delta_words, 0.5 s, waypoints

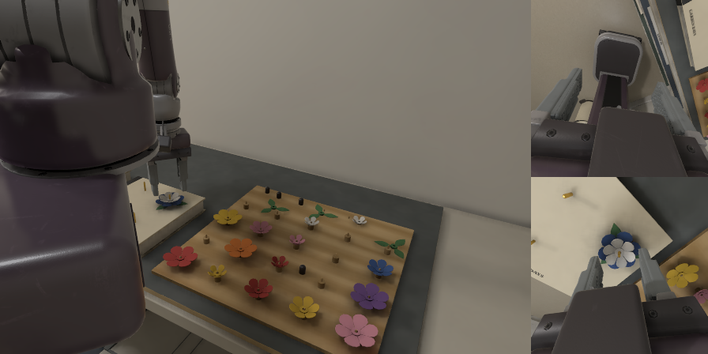R -197 376 698, 0 100 -1, 91 0 42, 49. L -473 193 489, 0 100 0, 92 0 39, 94. Base. Camera 469, 2 44 90, 100 -4 0

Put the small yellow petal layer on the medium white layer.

R right 52 up 21 near 84 tipaway 0 close 12 L right 0 tipaway 0 B500500500
